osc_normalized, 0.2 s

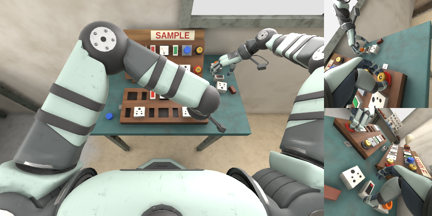R 561 -283 54, 0 1 -100, 4 100 1, 60, tips 12 3 105, 20 75 105, 5 75 105, -8 34 55. L 367 -169 54, 0 0 -100, -85 53 0, 21, tips 13 -21 104, 20 -55 106, 6 -55 106, -8 -33 56. Base. Head 0 63. Camera 118 -3 570, 45 0 -89, 0 -100 0

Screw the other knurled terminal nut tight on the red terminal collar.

[0.000, 0.000, 0.000, 0.000, 0.000, 0.000, -0.49, 0.000, 0.000, 0.000, 0.000, 0.000, 0.000, 0.000, 0.000, 0.000, 0.000, 0.000, 0.000, 0.003, 0.002, -0.001, 0.002, 0.014, -0.489, 0.62, 0.003, -0.027, -0.008, -0.002, 0.018, -0.005, -0.003, 0.019, -0.008, 0.000, -0.003, -0.007, 0.000, 0.000, 0.000, 0.000, 0.000]
